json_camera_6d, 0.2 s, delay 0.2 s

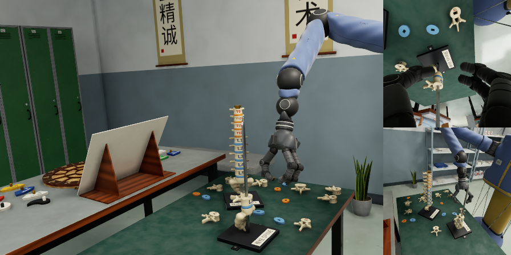R 292 184 1200, -16 98 -10, 50 -1 -87, 51, tips 0 -37 161, 15 36 163, -15 36 162. Base. Camera 596, -7 -98 -18
{"arm": {"position": [0.292, 0.184, 1.200], "rotation": [0.850, 0.192, 0.491, 0.502, -0.005, -0.865], "gripper": 0.051, "thumb": [0.000, -0.037, 0.161], "index": [0.015, 0.036, 0.163], "middle": [-0.015, 0.036, 0.162]}, "base": [0.000, 0.000, 0.000]}

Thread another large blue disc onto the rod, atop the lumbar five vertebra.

{"arm": {"position": [0.302, 0.209, 1.221], "rotation": [0.679, 0.169, 0.714, 0.732, -0.081, -0.677], "gripper": 0.051, "thumb": [0.000, -0.037, 0.161], "index": [0.015, 0.036, 0.163], "middle": [-0.015, 0.036, 0.162]}, "base": [0.000, 0.000, 0.000]}
